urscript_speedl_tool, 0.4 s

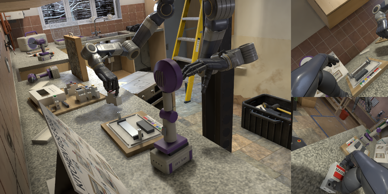R -209 412 1130, 0 100 0, 76 0 -66, 23, tips 14 20 124, 14 72 125, 6 44 65, -9 40 58, -21 40 53. L 150 312 874, -63 77 -15, 74 64 18, 96, tips 15 12 123, 21 -106 124, 4 -106 125, -13 -107 122, -28 -104 102. Base. Camera 1402, -4 37 93, 99 10 0

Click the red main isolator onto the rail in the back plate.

speedl(in_tool([-0.004, 0.006, -0.179, 0.00, 0.00, 0.06]), a=5) # right
rq_move(232) # right
set_thumb([0.004, 0.001, -0.001]) # right
set_index([0.000, 0.000, 0.000]) # right
set_middle([0.000, 0.003, -0.005]) # right
set_ring([-0.002, 0.000, -0.003]) # right
set_little([-0.001, 0.001, -0.003]) # right
speedl(in_tool([0.000, 0.000, 0.000, 0.00, 0.00, 0.00]), a=5) # left
rq_move(0) # left
set_thumb([0.000, 0.000, 0.000]) # left
set_index([0.000, 0.000, 0.000]) # left
set_middle([0.000, 0.000, 0.000]) # left
set_ring([0.000, 0.000, 0.000]) # left
set_little([0.000, 0.000, 0.000]) # left
set_base([0.000, 0.000, 0.000])
